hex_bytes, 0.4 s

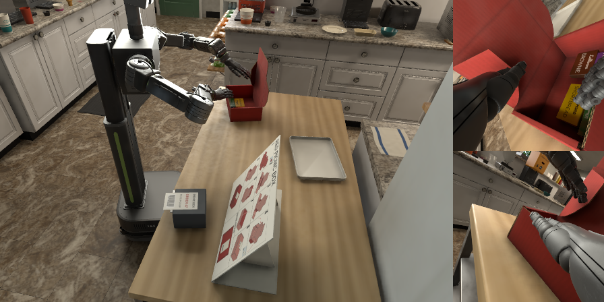R -22 846 1455, 9 91 40, 74 -33 58, 25, tips 47 87 62, 23 122 80, 4 129 86, -15 119 84, -34 103 72. L 70 762 1551, 18 98 -10, -85 21 49, 24, tips 46 -87 62, 23 -120 83, 3 -127 87, -15 -121 82, -33 -104 71. Base. Camera 1757, 2 63 77, 100 -3 0

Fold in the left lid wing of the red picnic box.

7F97FF800800800800BAD80080080080080080080080080080A80D7F48008008008B36EA83A7F87B6660AFE80080080080080080080E7E77EA800800800800800800800800800
